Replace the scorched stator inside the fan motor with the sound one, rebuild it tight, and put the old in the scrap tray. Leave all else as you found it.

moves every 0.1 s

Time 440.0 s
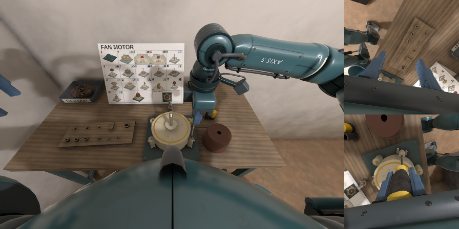C550 R518578311503600500509500400029e592534306 L402552302500600501467499594062e366530245 E500550

R500500499499440501500
R500500500499440500500e498501501
R500500500500440500500 Le500501501
R500500499500440500500
R501500499499439500500
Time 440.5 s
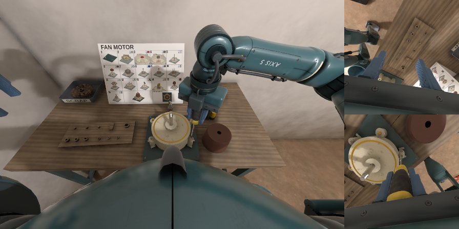C550 R518578311502600500587498451029e592536306 L402552302500600501467499594062e366530246 E500550

R501499500499439500500e500500500
R501500500499440500500e502490499
R500500500500444501500e503488498
R500501500500464501500
R500504500500486500500
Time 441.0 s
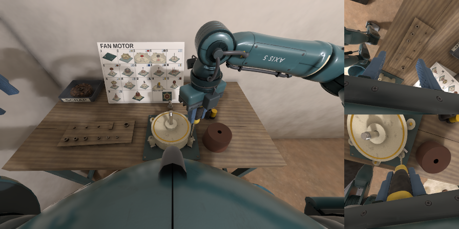C550 R519577311503600500585498552029e593532306 L402550302500600501467499594062e366529246 E500550

R500504500
R500505500500504500500
R500504500500524500500
R500503500500546499500
R500503500500558499500
